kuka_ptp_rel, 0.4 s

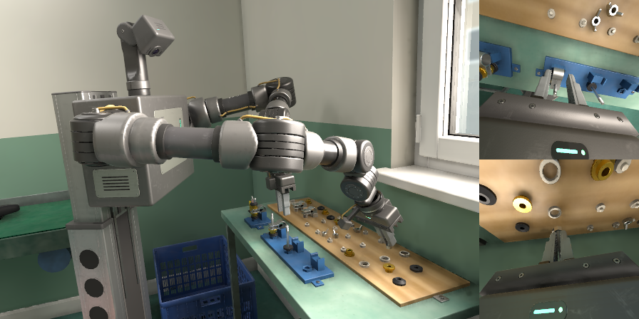R joints 86 8 -104 62 -47 -6 108, 715 -32 55, 41 30 -86, -59 81 0, 7. L joints 102 15 -110 119 -71 -1 40, 436 116 91, 5 3 -100, 45 -89 0, 31. Torso joints 675. Base. Camera 481 -899 455, -17 97 -19, 98 16 -7

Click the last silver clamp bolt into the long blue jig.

R: PTP_REL {A1 0.47, A2 11.11, A3 2.96, A4 27.09, A5 -5.49, A6 -11.99, A7 11.34}
R: GRIP(0.4)
L: PTP_REL {A1 0.19, A2 2.26, A3 -4.10, A4 -9.05, A5 1.15, A6 -3.64, A7 -11.20}
L: GRIP(37.6)
SET_torso({t1 0.8})
